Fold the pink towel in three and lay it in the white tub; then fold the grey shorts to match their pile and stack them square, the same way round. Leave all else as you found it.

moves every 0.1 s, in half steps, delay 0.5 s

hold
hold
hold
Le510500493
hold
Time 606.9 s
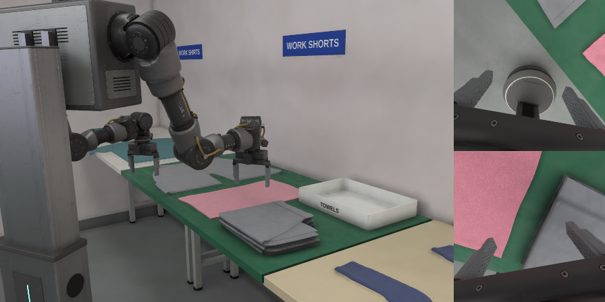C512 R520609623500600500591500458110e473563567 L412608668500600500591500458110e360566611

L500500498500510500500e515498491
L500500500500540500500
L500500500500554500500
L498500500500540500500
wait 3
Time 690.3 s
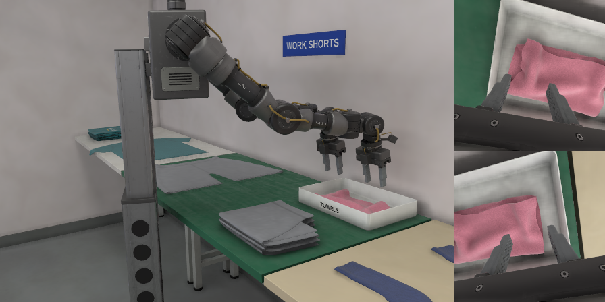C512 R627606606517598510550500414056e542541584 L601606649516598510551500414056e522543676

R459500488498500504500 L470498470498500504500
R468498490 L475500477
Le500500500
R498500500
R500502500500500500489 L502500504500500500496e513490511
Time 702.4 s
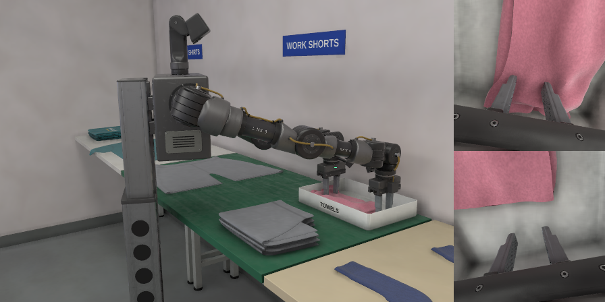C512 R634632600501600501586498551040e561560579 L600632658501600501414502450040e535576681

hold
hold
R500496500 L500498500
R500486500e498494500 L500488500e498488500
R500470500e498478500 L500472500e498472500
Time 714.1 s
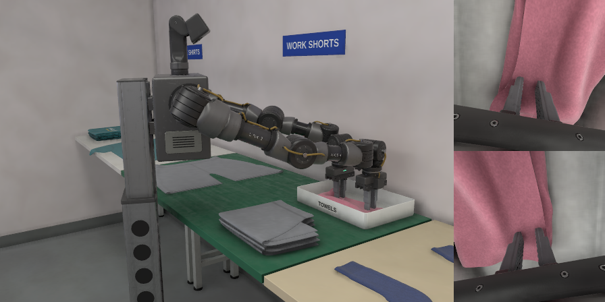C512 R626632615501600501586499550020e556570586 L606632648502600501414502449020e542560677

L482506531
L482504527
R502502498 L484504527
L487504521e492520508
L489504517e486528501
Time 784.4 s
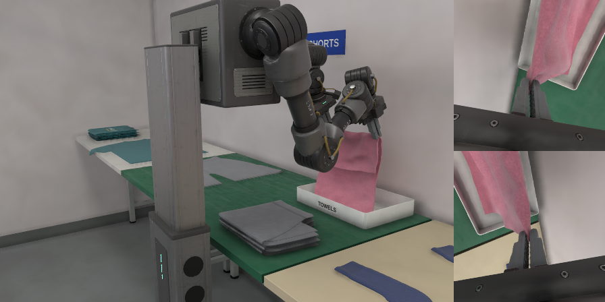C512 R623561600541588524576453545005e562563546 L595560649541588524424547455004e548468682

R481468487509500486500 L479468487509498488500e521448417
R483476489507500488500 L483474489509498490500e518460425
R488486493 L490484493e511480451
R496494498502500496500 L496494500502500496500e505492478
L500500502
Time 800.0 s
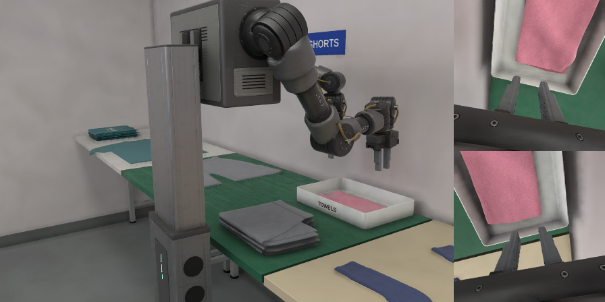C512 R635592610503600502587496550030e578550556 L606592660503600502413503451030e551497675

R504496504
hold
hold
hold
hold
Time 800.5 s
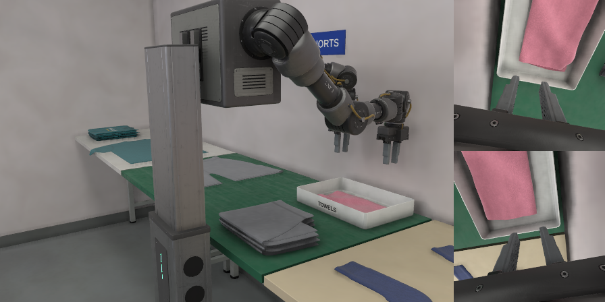C512 R642589613493600497586508551029e588537562 L612589663494600496414493449030e559497659

L500500500
hold
hold
R500502500 L498502500
R500512500e498514500 L500512500e500508502
R500526500e498530500 L500526500e500522502
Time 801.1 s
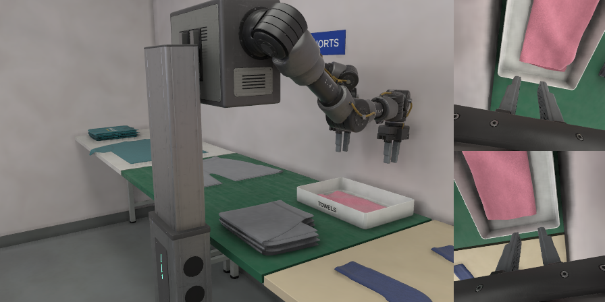C512 R642589613493600497586507551028e589537562 L612589663494600497415493449028e559497658

R498540500e498544500 L500540500e500540500
R500552500e500546498 L502552500e500550496
R500556500e502546498 L500558500e500554492
R500552500e502546498 L500552500e500552494
R500548500e500548500 L500550500e500550498
R500546500e500548500 L500546500e500548500
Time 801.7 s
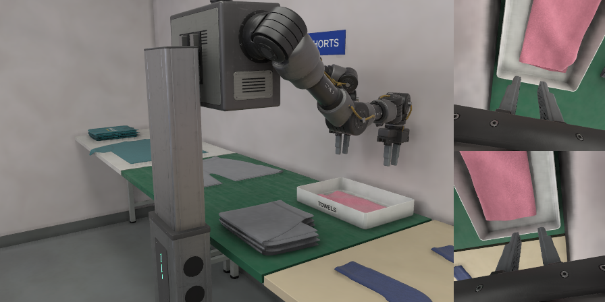C512 R641593613494600497586507551028e588542562 L611593663494600497414493449028e559501659

R500548500e500548500 L498548500e500548500
R500546500e500546500 L500544500e500546502
R500544500e500548500 L500544502e500544502
R500544500e500548500 L500546500e500546502
R500546500e500548500 L500548500e500548500
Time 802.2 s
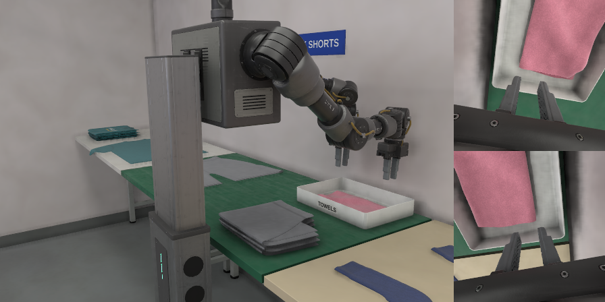C512 R642606613493600497586507551028e589553562 L612606663494600497414493449028e559513657

R498548500e500548500 L500548500e500548500
R500546500e500548500 L500546500e500546500
R500538500e498548500 L500536500e500538508
R500524500e500536500 L498524500e500526508
L498508500
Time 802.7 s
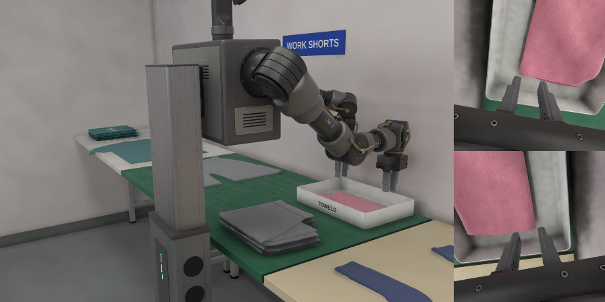C512 R642617613494600497586507551028e589564562 L612617663494600497414493449028e559525658

hold
hold
hold
hold
R500508500 L502508500
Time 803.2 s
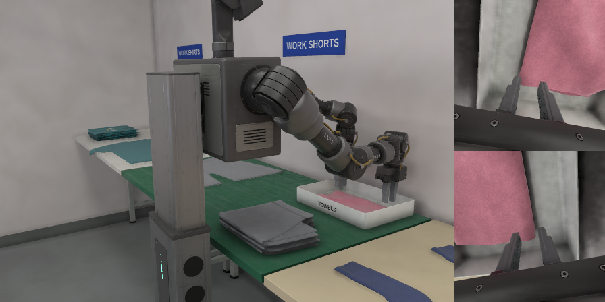C512 R642625613493600496586507551028e588574562 L612625663494600497415493449028e559533659

R500514498 L504514502
R498520498 L504520502
R500524498500502500504 L504524502500502500504
R500526498 L502528502
R500524498 L504526504
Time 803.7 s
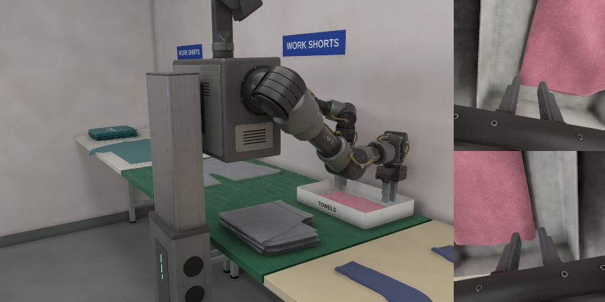C512 R642625613494600497586507551028e589574562 L612625663494600497415493449028e559533659

R498522500500500498497 L504522504500500500497
R500518500 L504516502
L502510500
hold
R500500500
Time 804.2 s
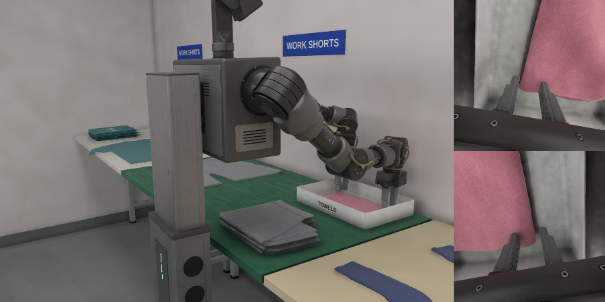C512 R642631613493600497586507551032e589574562 L612631664494600496414493449032e560539651

hold
hold
hold
hold
R500502500 L500502500
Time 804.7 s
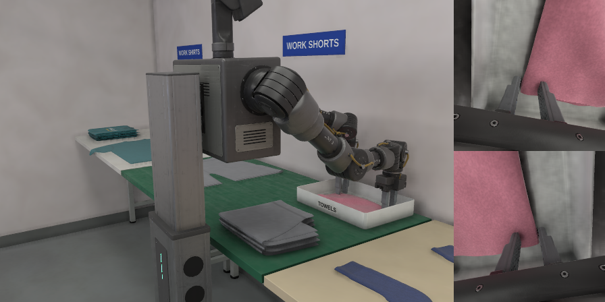C512 R642633613494600496586507551029e589574561 L613633664494600496414493449029e560541648

R500506500 L500506500
R500506500 L500510500
R500506500 L500512500
L500512500
R500506500 L500510500
hold
L500508500
L500506500
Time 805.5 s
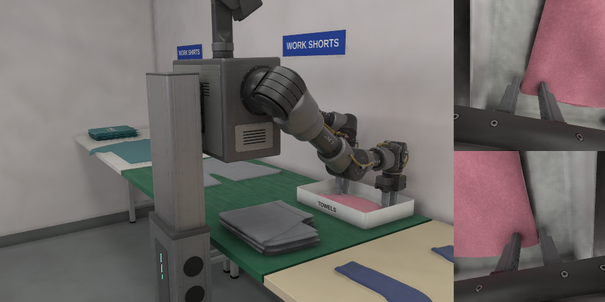C512 R642634613494600497586507551029e589574561 L613634664494600496414493449029e560542648

hold
hold
hold
hold
R500504500500500500495 L500506500500500500497
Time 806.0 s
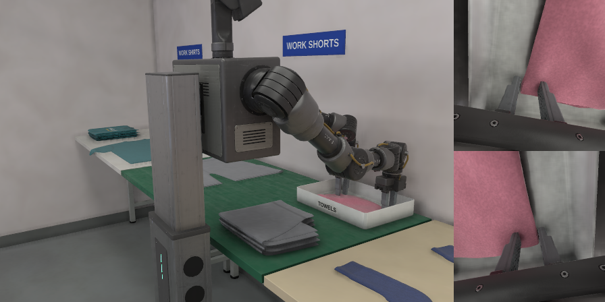C512 R641634613494600497586507551029e589574561 L613634664494600496414493449029e560543648

R498504500
R498506498500500500490 L498506498500500500493
R496506498 L496506498
R496504498500500500497 L496508498500500500493
R496504498 L496506498
R496506498500500500496 L496506498500500500495
R496506498 L496506498
R496506498500500500496 L494508500500500500495
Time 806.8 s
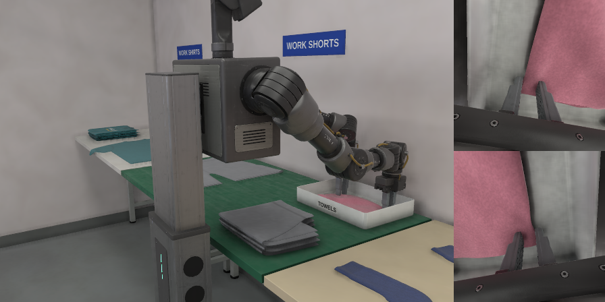C512 R641634612494600497586507551020e589575561 L613634664494600496414493449022e560542648

R496506498 L494508500
R496506498498500500497 L494506500500500500497
R496506498
R496508498 L494508500
R496506496 L494506500
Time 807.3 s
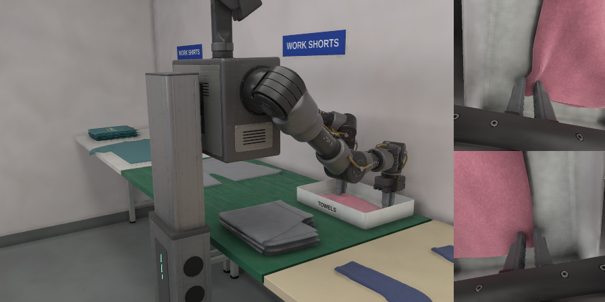C512 R640634612494600497586507551011e587576561 L612634663494600496414493449011e560542650

R494506496 L494506500
hold
R498506498
hold
hold
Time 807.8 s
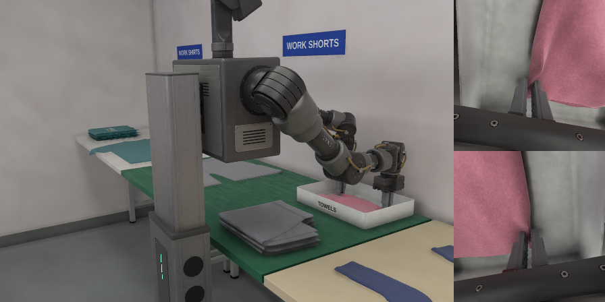C512 R639634612495600496586507550008e587577560 L611634663494600496414493449008e559540653

hold
hold
R500504498
hold
R500506498
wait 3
L496508502
hold
hold
L496506502
hold
hold
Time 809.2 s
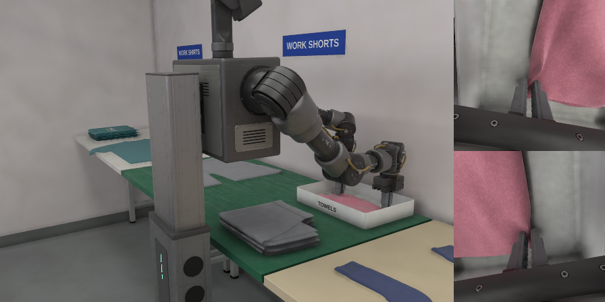C512 R639633611494600496586507550007e586578560 L611634663494600496414493449008e559540654

L498508502
R500504498
hold
R500506500
L496506502
hold
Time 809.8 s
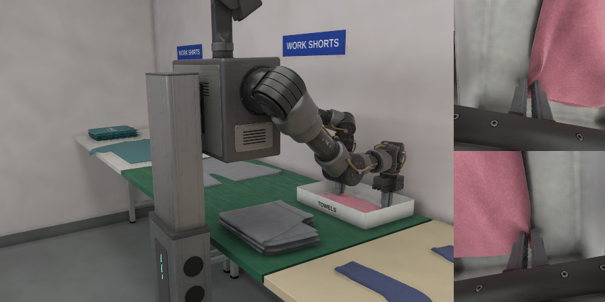C512 R639633611494600496586507550007e586578560 L611634663495600496414493449008e559540654

hold
L498508502
hold
hold
L498506502
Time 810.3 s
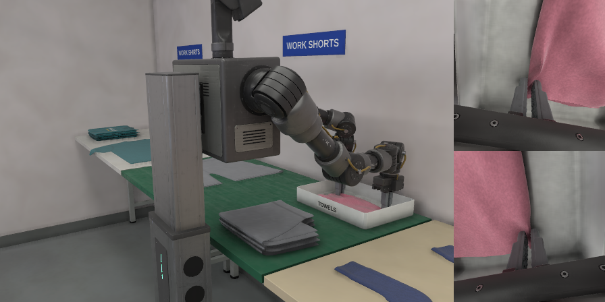C512 R639633611494600496586507550007e586578560 L611634662494600496414493449008e559540654

hold
hold
L498508502
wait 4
L498506502
hold
hold
L498508502
hold
hold
hold
L498506502
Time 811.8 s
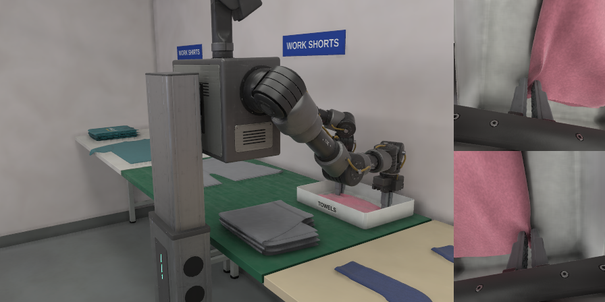C512 R639633611494600496586507550007e586578560 L611634662494600496414493449008e559540654

hold
hold
L498508502
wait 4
R502502500 L502502500500500500500
hold
hold
R500502500
hold
L500500500
R502502500
hold
hold
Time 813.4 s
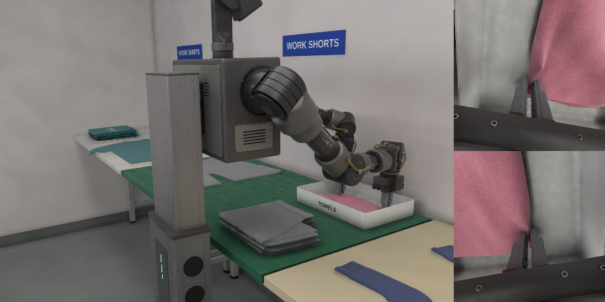C512 R639633611494600496586507550007e586577560 L611634662494600496414493450008e559540654

hold
R500500500 L500500500
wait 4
R500502500500500500497 L500502500500500500497
hold
hold
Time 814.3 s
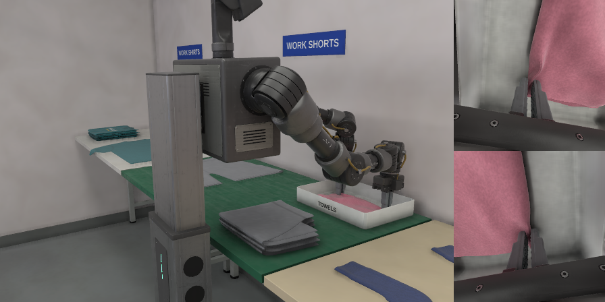C512 R639633611494600496586507550007e586577560 L611633662494600496414493449007e559540654

hold
L498504502
R500506498500500500508 L496508504
R500506498500500500490 L496508504
L496506504502500502500
R500504500
R500502498 L498504502
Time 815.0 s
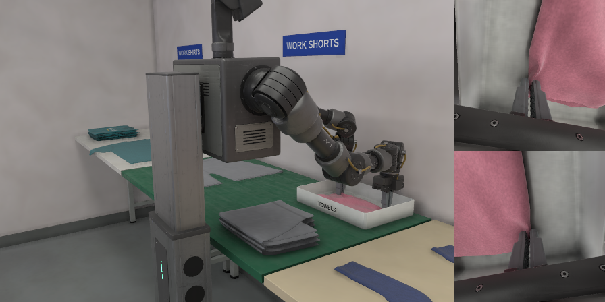C512 R639633611494600496586507550005e586577560 L611633662494600496414493450005e559540654

hold
L498504502500500500500
R500502500500500500500
hold
hold
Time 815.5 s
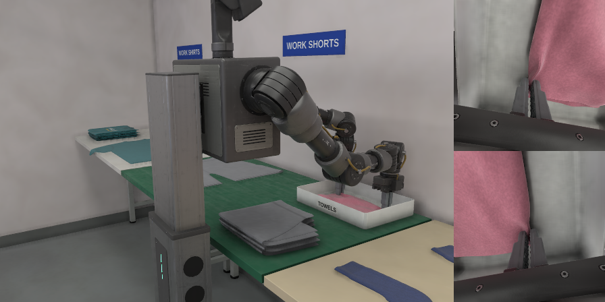C512 R639633611494600496586507550006e586578560 L611634662494600496414493450006e559540654

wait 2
R500500500 L498500502
R500490500e500488500 L498492502e500490500
R500476500e500474500 L498476502e500476498
R500458500e500458500 L500460500e500460498
R500446498e500454500 L500446498e500448506
